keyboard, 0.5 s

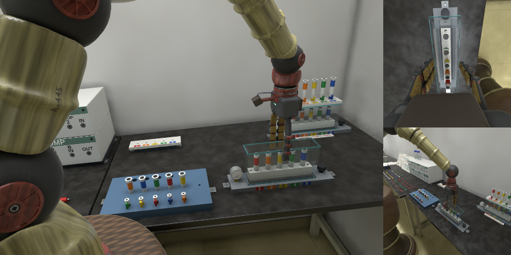R 244 428 703, -1 100 0, 6 0 -100, 68. Base. Camera 1352, -4 43 90, 100 9 0

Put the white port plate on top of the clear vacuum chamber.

> r12 w1
